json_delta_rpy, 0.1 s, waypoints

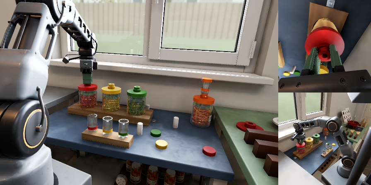R 521 196 161, 0 0 -100, 82 57 0, 25. Base. Camera -116 -356 338, 88 38 -27, 41 -91 5

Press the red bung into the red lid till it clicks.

{"arm": {"position": {"x": -0.4, "y": -0.9, "z": -4.6}, "rotation": {"roll": 0.0, "pitch": 0.0, "yaw": -3.7}, "grip": 0.15}, "base": {"forward": -0.6, "left": 0.0, "turn_left": 0.0}}
